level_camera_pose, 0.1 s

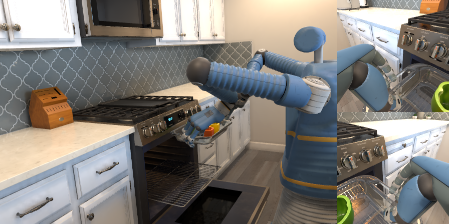R 299 471 1846, -49 87 9, 7 -6 100, 41, tips 28 38 198, 36 111 200, 7 99 197, -22 103 194. L 99 470 1514, -32 87 38, 84 7 53, 42, tips 28 -39 198, 36 -112 200, 7 -102 197, -22 -106 194. Camera 1284, -2 20 98, 100 7 0
R575618712451587509507494600041t500500500i500500500m500500500r500500500 L525617629468587538584507553042t500500500i500500500m500500500r500500500

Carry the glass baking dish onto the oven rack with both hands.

R573631713451586510505491600026t492530491i501479495 L522631629468586539585509551027t493472492i500519496
